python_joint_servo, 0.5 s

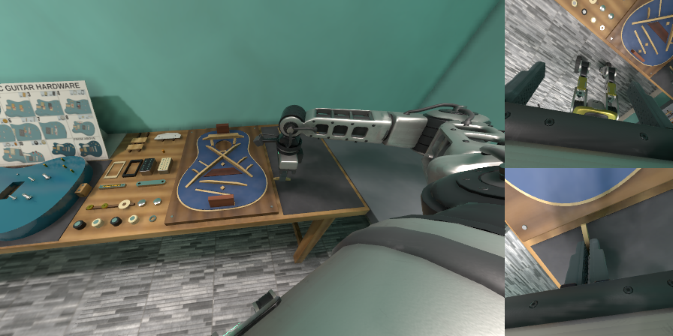R joints 52 69 -65 114 -106 85 -14, 374 -318 63, 0 -1 -100, 83 -55 0, 5. L joints 148 15 -132 58 146 -105 30, 458 159 497, 0 0 -100, 0 -100 0, 110. Torso joints 420. Base. Head -31 46. Camera 109 -41 492, 59 -35 -72, -51 -86 0
right.servo_j([0.905, 1.213, -1.139, 1.988, -1.857, 1.488, -0.244])
right.gripper.move(0.005)
left.servo_j([2.586, 0.260, -2.305, 1.019, 2.549, -1.840, 0.517])
left.gripper.move(0.110)
torso.move(0.420)
base.move(0.000, 0.000, 0.000)
head.move(-0.539, 0.810)

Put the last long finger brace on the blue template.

right.servo_j([1.074, 0.841, -1.162, 1.928, -1.880, 1.751, 0.327])
right.gripper.move(0.000)
left.servo_j([2.585, 0.259, -2.305, 1.016, 2.549, -1.843, 0.516])
head.move(-0.537, 0.808)
